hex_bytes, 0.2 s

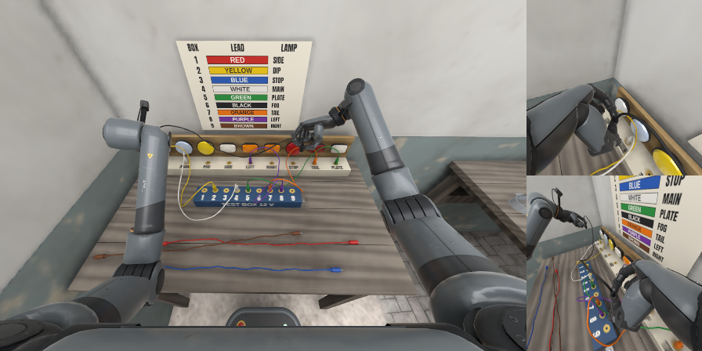R 134 401 476, -37 74 -56, -75 12 65, 0, tips 15 35 107, 25 58 109, 6 45 63, -14 43 56. L -377 400 516, 28 74 61, 95 -12 -28, 0, tips 15 -35 107, 25 -58 110, 6 -45 64, -14 -43 56. Base. Head 0 49. Camera 630, 0 75 66, 100 0 0

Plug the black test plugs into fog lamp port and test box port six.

862A2099774281D8CAFFF8008008008008008008008008008008008007DC9A09BB82C8057B6FF080183282A80D7D5826800800800800800800800800800800800
